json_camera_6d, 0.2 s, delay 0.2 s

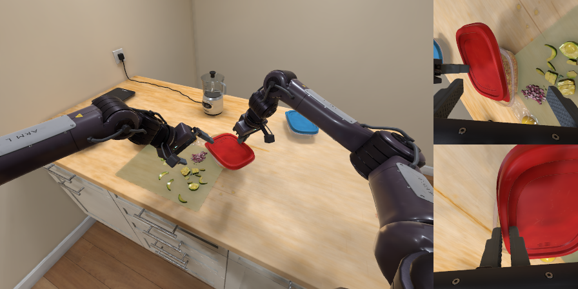R 98 -20 744, -19 48 86, -84 38 -40, 10. L -66 22 619, 54 30 79, -75 59 29, 110. Camera 595, 0 -75 -66
{"right": {"position": [0.098, -0.020, 0.744], "rotation": [0.515, 0.794, -0.324, -0.835, 0.380, -0.397], "gripper": 0.010}, "left": {"position": [-0.066, 0.022, 0.619], "rotation": [0.381, 0.752, -0.539, -0.754, 0.589, 0.289], "gripper": 0.110}}

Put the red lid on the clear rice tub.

{"right": {"position": [0.084, -0.041, 0.786], "rotation": [0.407, 0.836, -0.368, -0.903, 0.310, -0.297], "gripper": 0.007}, "left": {"position": [-0.066, 0.022, 0.618], "rotation": [0.380, 0.752, -0.539, -0.754, 0.589, 0.290], "gripper": 0.110}}
